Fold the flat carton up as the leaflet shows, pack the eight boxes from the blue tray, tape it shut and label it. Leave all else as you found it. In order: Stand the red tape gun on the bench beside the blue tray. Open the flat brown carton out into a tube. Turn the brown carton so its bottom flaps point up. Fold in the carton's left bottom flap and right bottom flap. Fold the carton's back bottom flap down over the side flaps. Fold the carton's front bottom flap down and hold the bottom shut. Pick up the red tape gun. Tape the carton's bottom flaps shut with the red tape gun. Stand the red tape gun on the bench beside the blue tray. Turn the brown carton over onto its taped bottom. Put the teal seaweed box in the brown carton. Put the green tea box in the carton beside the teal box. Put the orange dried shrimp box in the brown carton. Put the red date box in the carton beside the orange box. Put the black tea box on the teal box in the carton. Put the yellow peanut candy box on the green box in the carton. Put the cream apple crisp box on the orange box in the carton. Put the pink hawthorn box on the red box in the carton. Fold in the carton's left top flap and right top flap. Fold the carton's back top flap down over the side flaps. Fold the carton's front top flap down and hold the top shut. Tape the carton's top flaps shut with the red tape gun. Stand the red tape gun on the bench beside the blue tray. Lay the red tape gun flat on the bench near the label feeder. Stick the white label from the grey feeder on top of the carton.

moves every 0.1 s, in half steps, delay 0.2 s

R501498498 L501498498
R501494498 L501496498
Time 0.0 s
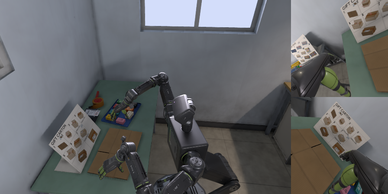C535 R446752534500600500401500484096t515488623i521606624m504606625r487607622l472604602e527700590 L448754418501600500599500516096t515512623i521394624m504394625r487393622l472396602e507733360

R501486498e500488500 L501486498e500488500
R503474500e500476500 L503474500e500476500
R503464500e500464500 L503464500e500464500
R501456498e500460500 L501458498e500460500
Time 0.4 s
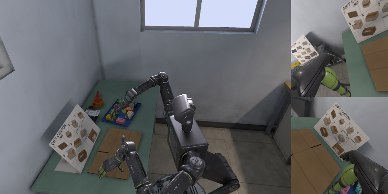C535 R446749534500600500401500484096t515488623i521606624m504606625r487607622l472604602e527697590 L448751418501600499599499517096t515512623i521394624m504394625r487393622l472396602e507730360

R501446498e501456498 L501448498e499454502
R501448498e501456498 L501448498e499456502
R503454497e500458500 L503454500e500458500
R504458498e500460500 L503458500e500460500
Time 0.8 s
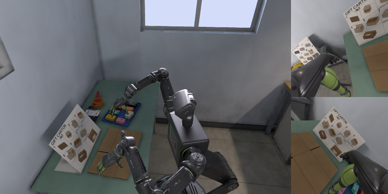C535 R446739534500600500401500484096t515488623i521606624m504606625r487607622l472604602e527688589 L447741418501600499599499517096t515512623i521394624m504394625r487393622l472396602e507721360

R503458500e500460500 L501458498e500460500
R503460500e500460500 L501460498e501460498
R501458498e500460500 L503460500e501460498
R501460498e500462500 L504460498e501462498
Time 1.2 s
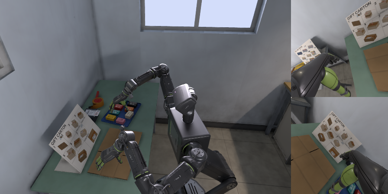C535 R446730534500600500401500484096t515488623i521606624m504606625r487607622l472604602e527679590 L447732418501600499599499517096t515512623i521394624m504394625r487393622l472396602e507712360

R503462500e500464500 L504462498e500464500
R504460498e500464500 L503460500e500464500
R504460498e500462500 L501460498e500464500
R503458500e500460500 L501458498e500462500
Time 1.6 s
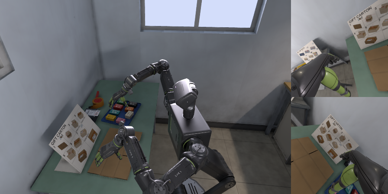C535 R446722534500600500401500484096t515488623i521606624m504606625r487607622l472604602e527671589 L448724418501600499599499517096t515512623i521394624m504394625r487393622l472396602e507703360

R501458498e499460502 L504460498e501460498
R501458498e497460500 L503458500e501460498
R504458498e500458500 L501458498e500460500
R504458498e500458500 L501460498e500460500
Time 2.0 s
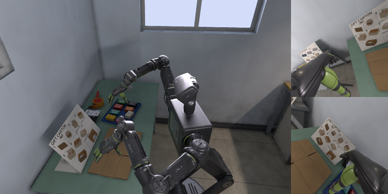C535 R446713534500600500401500484096t515488623i521606624m504606625r487607622l472604602e527662590 L448715418501600499599499516096t515512623i521394624m504394625r487393622l472396602e507695360

R503464500e497460500 L504466498e501462498
R501476498e497470500 L504476498e503472497
Re497486500
R503496500
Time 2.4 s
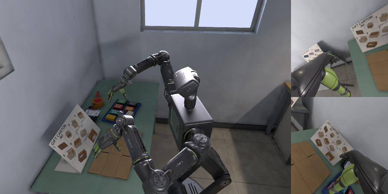C535 R446706534500600500401500484096t515488623i521606624m504606625r487607622l472604602e527654590 L448708418500600499599500516096t515512623i521394624m504394625r487393622l472396602e507687360

hold
hold
hold
hold
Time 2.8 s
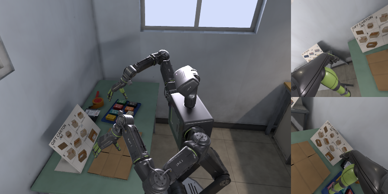C535 R446706534500600500401500484096t515488623i521606624m504606625r487607622l472604602e527654590 L448708418501600499599499517096t515512623i521394624m504394625r487393622l472396602e507687360

B498497497
B494489491
B489480483
B484471475
B479464468
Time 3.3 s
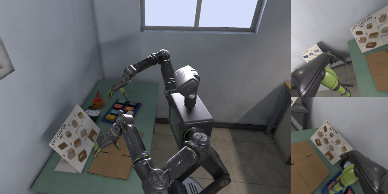C535 R448705538500600501401500485096t515488623i521606624m504606625r487607622l472604602e532654596 L447709422501600500599499515096t515512623i521394624m504394625r487393622l472396602e506686366

B475457463
L503496503 B472451458
B469447454
B467445451
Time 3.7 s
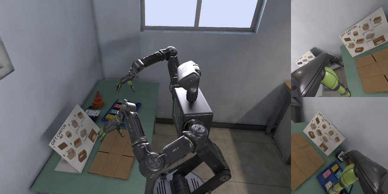C535 R463706569500600500400500496096t515488623i521606624m504606625r487607622l472604602e554654618 L451708454501600499600499505096t515512623i521394624m504394625r487393622l472396602e502686393

B465443450
B465442449
B466443450
B468446452
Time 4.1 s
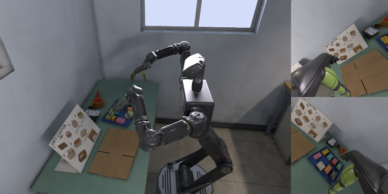C535 R490706609500600500401500510096t515488623i521606624m504606625r487607622l472604602e587654644 L460708497501600499599499490096t515512623i521394624m504394625r487393622l472396602e502686430

B470450455
R499496492 B473455460
B477460465
B481467472
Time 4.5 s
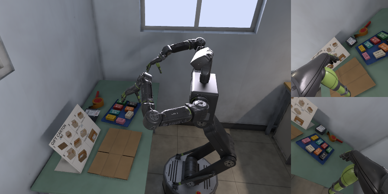C535 R521706644500600500403500525096t515488623i521606624m504606625r487607622l472604602e621653663 L476708537500600499597499475096t515512623i521394624m504394625r487393622l472396602e507687462

B486475479
B491484486
B496493493
hold
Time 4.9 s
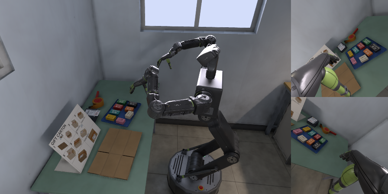C535 R541706661500600500405500532096t515488623i521606624m504606625r487607622l472604602e638653671 L487708558500600499595500468096t515512623i521394624m504394625r487393622l472396602e512687478

hold
hold
hold
hold
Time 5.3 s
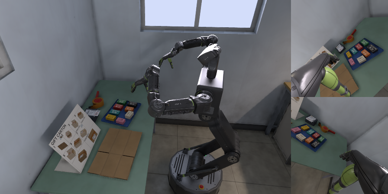C535 R541706660500600501406500533096t515488623i521606624m504606625r487607622l472604602e639653671 L486708558501600499595499467096t515512623i521394624m504394625r487393622l472396602e512687479

hold
hold
hold
hold
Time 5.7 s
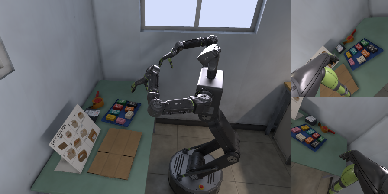C535 R542706662500600500406500533096t515488623i521606624m504606625r487607622l472604602e639654672 L487708559500600499594500467096t515512623i521394624m504394625r487393622l472396602e511686479

B502500496
B507498488
B513496477
B519495467
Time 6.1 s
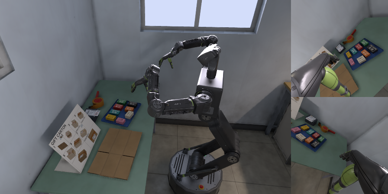C535 R542705662500600500406500534096t515488623i521606624m504606625r487607622l472604602e640654672 L487708560500600499594500466096t515512623i521394624m504394625r487393622l472396602e509686482

B525494457
B530492449
B534490441
B537489435
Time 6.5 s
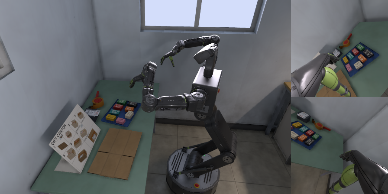C535 R547705675500600500410500544096t515488623i521606624m504606625r487607622l472604602e646654674 L481708579500600499590500456096t515512623i521394624m504394625r487393622l472396602e493686501

B540488430
B543487425
B545486422
B545486421
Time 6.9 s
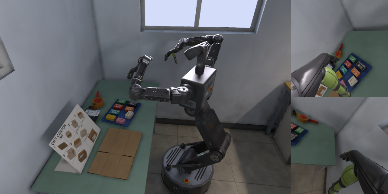C535 R560706696500600500421500561096t515488623i521606624m504606625r487607622l472604602e657654676 L476708617500600499579499439096t515512623i521394624m504394625r487393622l472396602e471686539

B545486421
B544486423
B542486425
B540487429
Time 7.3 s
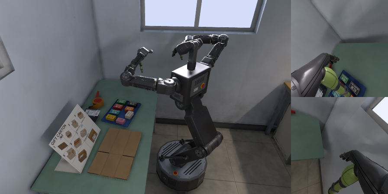C535 R580706719500600500438500578096t515488623i521606624m504606625r487607622l472604602e670654675 L479708661500600499562499422096t515512623i521394624m504394625r487393622l472396602e457686587

B537489434
B534490441
B530492449
B525493458
